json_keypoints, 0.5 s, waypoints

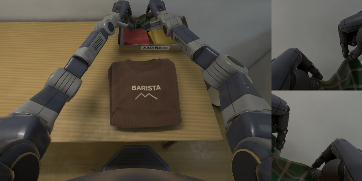R 841 -68 931, 67 29 -69, 67 16 72, 0, tips 14 38 125, 16 52 126, 6 45 63, -10 43 56, -22 41 51. L 825 32 932, 65 -32 -69, -67 19 -72, 0, tips 7 -40 124, 18 -49 125, 6 -45 63, -10 -43 56, -22 -42 50. Base. Head 0 60. Camera 102 0 1361, 49 0 -87, 0 -100 0
{"right": {"points": [761.3, -102.7, 1012.9, 834.5, -69.4, 923.3, 848.0, -66.2, 937.7], "thumb": [14.5, 37.9, 125.4], "index": [16.4, 52.4, 125.8], "middle": [6.3, 45.2, 62.5], "ring": [-10.1, 42.6, 56.0], "little": [-21.8, 41.5, 51.0]}, "left": {"points": [746.7, 70.7, 1014.6, 818.2, 34.0, 925.0, 831.6, 30.3, 939.4], "thumb": [6.7, -39.6, 123.6], "index": [17.7, -48.8, 124.9], "middle": [6.5, -44.8, 62.5], "ring": [-9.8, -42.9, 55.8], "little": [-21.6, -41.7, 50.4]}, "base": [0.0, 0.0, 0.000], "head": [0.000, 1.050]}

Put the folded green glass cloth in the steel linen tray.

{"right": {"points": [710.7, -98.6, 999.1, 769.0, -65.0, 899.2, 784.6, -61.6, 911.5], "thumb": [16.7, 60.1, 117.1], "index": [20.3, 32.3, 118.1], "middle": [6.3, 44.4, 63.1], "ring": [-10.2, 42.8, 55.6], "little": [-21.1, 40.8, 51.3]}, "left": {"points": [711.6, 77.6, 1000.5, 768.9, 42.1, 900.7, 784.3, 38.4, 912.9], "thumb": [17.0, -58.5, 117.2], "index": [20.7, -29.5, 115.8], "middle": [6.5, -44.9, 62.9], "ring": [-10.2, -42.5, 55.8], "little": [-21.3, -41.7, 50.4]}, "base": [0.1, 0.0, 0.000], "head": [-0.001, 1.051]}
